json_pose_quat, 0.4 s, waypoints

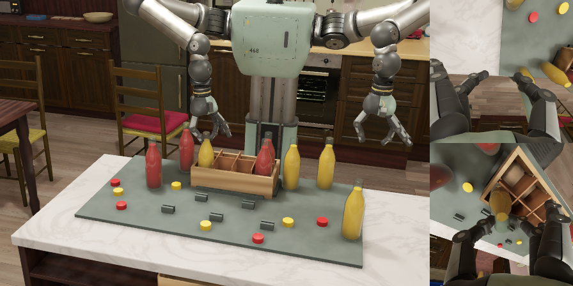R 448 -156 193, 5 11 -99, -69 72 4, 19, tips 0 -18 143, 23 80 145, 0 18 146, -23 78 145. L 481 381 265, 0 -1 -100, -3 -100 1, 45, tips 0 32 145, 23 -100 131, 0 -31 147, -23 -100 131. Base. Camera 1870 228 824, -89 -22 -41, -25 97 1
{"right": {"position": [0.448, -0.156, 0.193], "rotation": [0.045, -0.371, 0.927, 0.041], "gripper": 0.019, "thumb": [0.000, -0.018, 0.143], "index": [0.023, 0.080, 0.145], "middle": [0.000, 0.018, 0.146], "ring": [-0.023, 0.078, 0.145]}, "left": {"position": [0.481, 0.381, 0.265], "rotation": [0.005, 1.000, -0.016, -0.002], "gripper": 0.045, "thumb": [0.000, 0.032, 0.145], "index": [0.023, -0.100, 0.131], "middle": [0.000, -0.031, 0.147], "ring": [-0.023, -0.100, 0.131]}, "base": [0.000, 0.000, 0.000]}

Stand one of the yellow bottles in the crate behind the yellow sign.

{"right": {"position": [0.448, -0.156, 0.184], "rotation": [0.042, -0.370, 0.927, 0.040], "gripper": 0.007, "thumb": [0.000, -0.019, 0.143], "ring": [-0.023, 0.079, 0.145]}, "left": {"index": [0.023, -0.103, 0.128], "ring": [-0.023, -0.104, 0.128]}}
